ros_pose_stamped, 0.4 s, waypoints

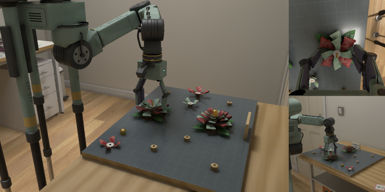R 546 -2 70, 0 0 -100, -100 9 0, 82. Base. Camera 874 -784 449, -38 84 -39, 91 41 0
pose: {position: {x: 0.5456, y: -0.0023, z: 0.0704}, orientation: {x: 0.673, y: -0.740, z: 0.000, w: 0.001}}
gripper: {position: 0.0816}
base: {forward: 0.0000, left: 0.0000, turn_left: 0.000}

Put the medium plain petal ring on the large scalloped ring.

pose: {position: {x: 0.5456, y: -0.0023, z: 0.0649}, orientation: {x: 0.673, y: -0.740, z: 0.000, w: 0.001}}
gripper: {position: 0.0997}
base: {forward: -0.0001, left: 0.0000, turn_left: 0.000}
